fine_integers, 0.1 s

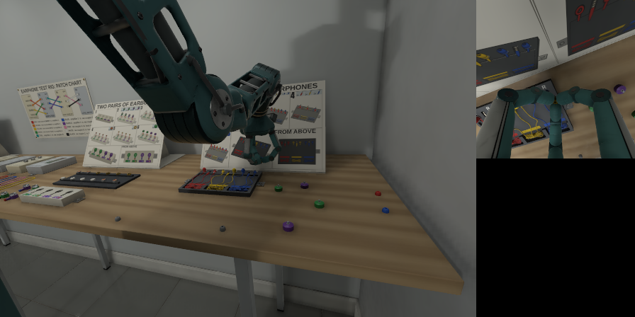R 389 407 45, 4 1 -100, 10 -99 -1, 6, tips 0 -12 136, 9 5 136, -10 6 136. Base. Camera 195 -172 255, 20 93 -30, 97 -24 -10
38894,40668,4500,-31291,-1585,-707,605,0,-1154,13576,917,530,13615,-1025,592,13558,0,0,0

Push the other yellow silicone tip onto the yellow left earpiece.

33838,43410,4507,-30864,-4789,-500,0,0,-951,13463,594,374,13308,-639,300,13265,2,-1,-1
